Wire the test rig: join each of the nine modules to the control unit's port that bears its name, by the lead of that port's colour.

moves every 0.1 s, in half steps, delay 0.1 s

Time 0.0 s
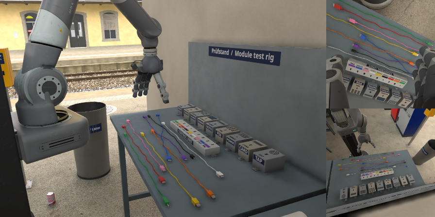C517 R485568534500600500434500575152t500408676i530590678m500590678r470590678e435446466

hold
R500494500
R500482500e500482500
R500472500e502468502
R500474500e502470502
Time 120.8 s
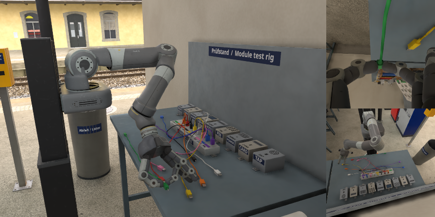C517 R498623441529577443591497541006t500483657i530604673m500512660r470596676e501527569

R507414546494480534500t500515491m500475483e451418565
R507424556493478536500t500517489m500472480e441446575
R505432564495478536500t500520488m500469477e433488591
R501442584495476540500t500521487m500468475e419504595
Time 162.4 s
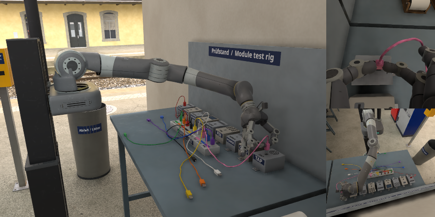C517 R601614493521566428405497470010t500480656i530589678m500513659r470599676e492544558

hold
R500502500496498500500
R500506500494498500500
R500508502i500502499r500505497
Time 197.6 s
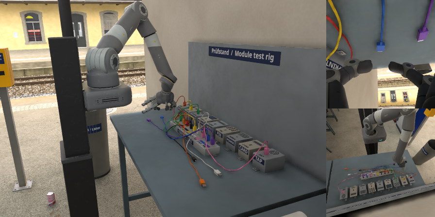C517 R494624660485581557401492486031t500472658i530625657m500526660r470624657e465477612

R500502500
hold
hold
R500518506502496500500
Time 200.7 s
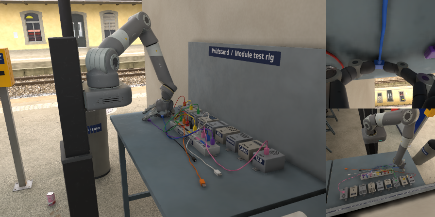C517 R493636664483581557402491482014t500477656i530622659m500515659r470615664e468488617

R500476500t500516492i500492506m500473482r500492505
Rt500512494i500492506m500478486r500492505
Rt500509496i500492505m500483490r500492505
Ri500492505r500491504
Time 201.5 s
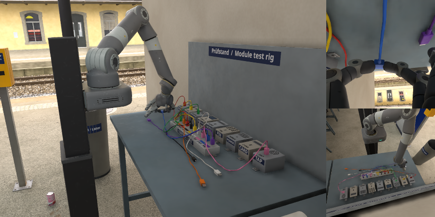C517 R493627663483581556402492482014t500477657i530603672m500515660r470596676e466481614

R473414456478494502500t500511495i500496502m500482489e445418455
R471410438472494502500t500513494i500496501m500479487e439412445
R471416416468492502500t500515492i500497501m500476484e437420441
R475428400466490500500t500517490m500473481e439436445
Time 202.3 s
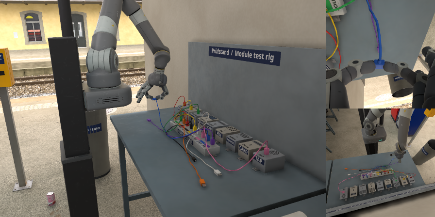C517 R482598633479595522404484477014t500478657i530594676m500515660r470594676e442452593

R530468384460488493500m500467475
R552474391460488491500
R569480397460488489500e483524536
R583486409460488485500
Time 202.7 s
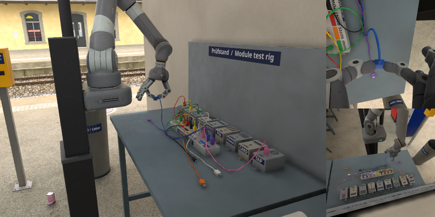C517 R486590607482598493405481474014t500478657i530594676m500515660r470594676e436449590

R595490423462488483500
R609494450462490481500
R620502484464490481500
R624510520464492479500
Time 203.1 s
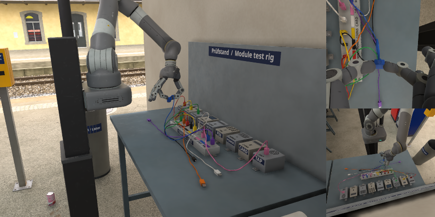C517 R508587587495593463406483471014t500478657i530594676m500515660r470594676e437459603

R619514548466492478500
R613518562468492478500
R611520566470494478500
R605534566472496478500e549628551
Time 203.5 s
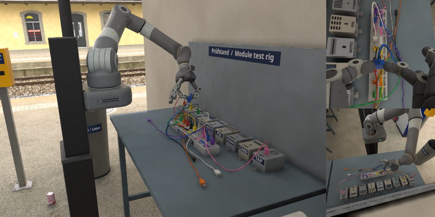C517 R535589594510580441406489469014t500478657i530594676m500515660r470594676e444483621

R597554563474496480500e557632537
R575578551480496484500e554630525
R544598535488496488500e538618517
R518594520494496492500e522586508
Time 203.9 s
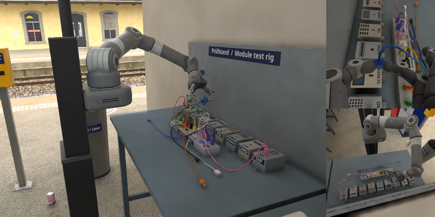C517 R556599607521565427405496469014t500478657i530594676m500515660r470594676e456511629

R504574510498498496500
R500546504
Ri500499501m500468477
Rt500518491i500496502m500472482r500496502
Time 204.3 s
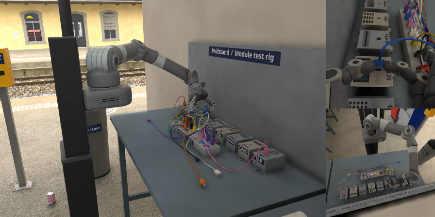C517 R558615610524562425405498468014t500478657i530594676m500515660r470594676e460525630

Rt500515493i500492503m500477486r500492503
Rt500511495i500494502m500481490r500494502
R500502500i500499500r500499500
R500504502498498500500i500504499r500504499e496512502
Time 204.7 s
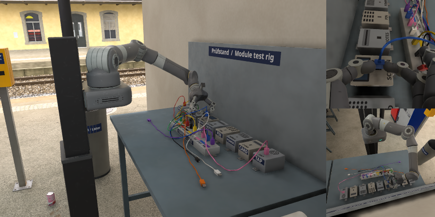C517 R558615610524562425405498468014t500478658i530588679m500515660r470588679e460525630

R500508502e492518502
R500510500i500504499r500504499e492518502
R502506498e496516502
R502506500
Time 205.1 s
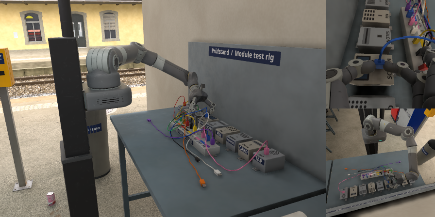C517 R558617610525561425406498467014t500478658i530592677m500515660r470592678e459528631

R500510500
R500510500t500513493i500501499m500478487r500501499
Rt500516492m500475484
Rt500518491m500472482
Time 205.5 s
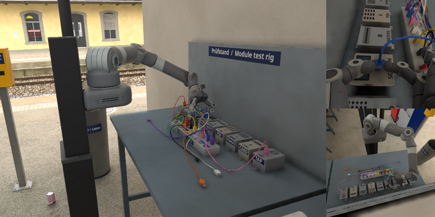C517 R558618610525561425406498467014t500478657i530594677m500515660r470594677e459530631

Rt500520489m500469479
Rt500521488m500466476
Rt500522487m500465474
R498510498
R498516498
R500520498
R500522500
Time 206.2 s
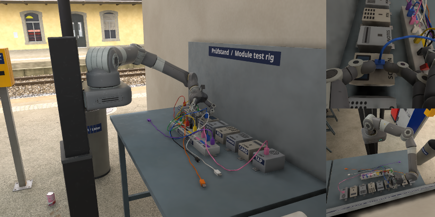C517 R558618610525561425406498467014t500479657i530594676m500515660r470594676e459530631

R500526498
R500530498
R500524498
hold
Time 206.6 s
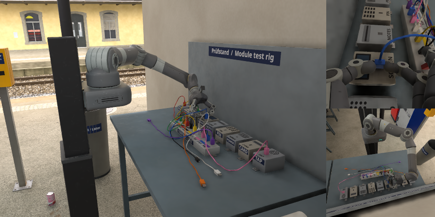C517 R558620611525561425406498467014t500479657i530594676m500516660r470594676e459532631

hold
R500514498i500501500m500466476r500501500
R500504496t500514492i500509496m500476484r500509496
R500504496500494502500t500501499i500520489m500496496r500517491
R498502496500488502500t500493501m500510500r500523486
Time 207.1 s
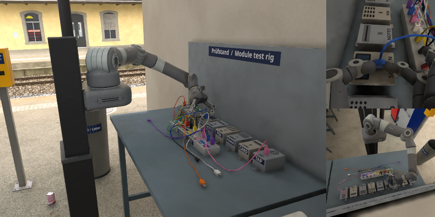C517 R558620611525562425406498467014t500479657i530595676m500516660r470595676e459531631

R498502496500480500500t500492501i500516489m500512500r500520486
R498500498498476500500t500492501i500514489m500513501e450506511
R494478508498484500500t500496501m500506501r500510491e454500509
R492452518502494498500m500501500r500506494e470480506
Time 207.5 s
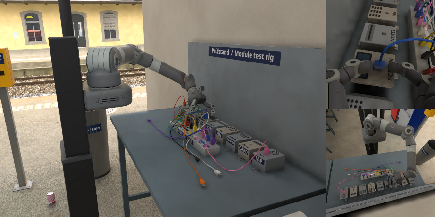C517 R558620610534562429411497455031t500472658i530618662m500526660r470618663e451531632

R492436526512500496500r500505496
R490430528522500492500
R490436522536500487500t500501500
R492448510546500485500r500506494
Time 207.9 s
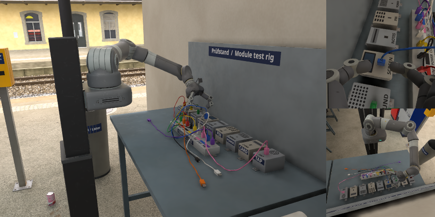C517 R556607616539566436412505452034t500470658i530624658m500527660r470619662e443521633

R494454502550500485500i500501499r500507493
R496454498550502485500r500508492
R494434488540502487500r500504496
R490420472528500490500r500503497
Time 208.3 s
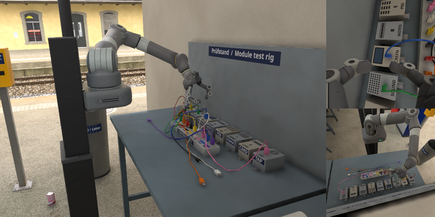C517 R555597618548580463415533460033t500471658i530625657m500527660r470621660e433500629

R485440436514504502500
R485472398502508512500r500503497
R488502380498508516500r500503497
R486516378496508518500r500503497e552454471
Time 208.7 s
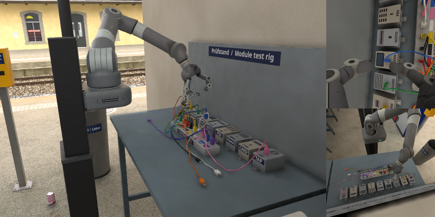C517 R552584604548584473414538467033t500471658i530625657m500527660r470620661e432481620

R484520378496510518500r500503497e560464473
R484522378496510518500r500503497e562472473
R484522380494510518500r500503497e566482475
R484522380492510520500r500506494
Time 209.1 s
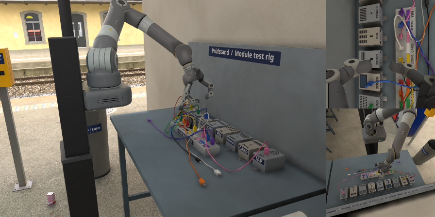C517 R548589577534588468407526472033t500471658i530625657m500527660r470619662e444472614

R484522380492510518500r500507494
R486522380492510516500
R484522380490510514500r500503497
R484524378488510514500r500503497
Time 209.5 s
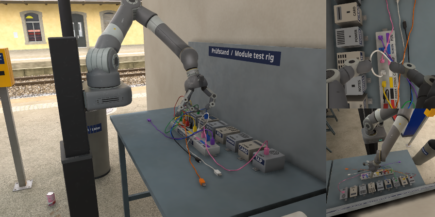C517 R544594550519590461403511478033t500471658i530625657m500527660r470622660e460470609

R484522380486508512500
R484522382486508510500r500505496
R482522380486508508500e572530479
R484524380484508506500e572534475
